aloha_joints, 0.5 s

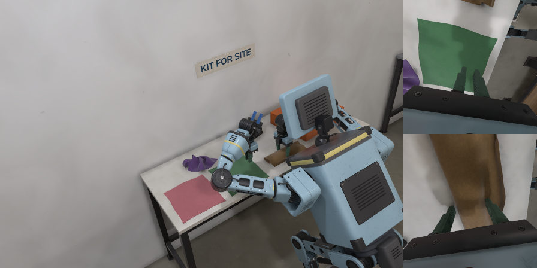R joints 142 15 -89 104 -76 91 -1, 449 -1 15, -1 0 -100, -100 0 1, 67. L joints 147 58 -73 120 -64 113 -22, 414 270 123, 1 1 -100, -100 1 -1, 17. Torso joints 215. Base. Camera -668 1016 1213, 75 -34 -56, -49 -86 -13
[2.559, 1.009, -1.271, 2.097, -1.124, 1.967, -0.382, 0.15, 2.476, 0.260, -1.549, 1.815, -1.321, 1.591, -0.015, 0.61, 0.215, 0.000, 0.000, 0.000]

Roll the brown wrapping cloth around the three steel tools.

[2.559, 1.009, -1.271, 2.097, -1.124, 1.967, -0.382, 0.15, 2.474, 0.261, -1.550, 1.810, -1.323, 1.592, -0.021, 0.49, 0.215, 0.000, 0.000, 0.000]
